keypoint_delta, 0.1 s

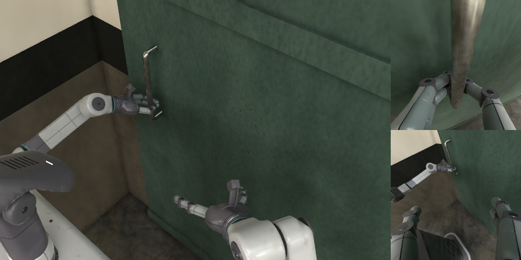R 38 752 493, -29 55 79, 96 19 22, 126, tips 0 -75 146, 12 74 147, -12 74 147. L -146 994 1058, 79 40 45, 49 1 -87, 0, tips 0 7 145, 12 4 142, -12 0 144. Camera 2014, 0 73 68, 100 0 0

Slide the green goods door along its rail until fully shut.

R499499501501502499501501499 L483499514499500502499500502t500475485i500510494m500514491
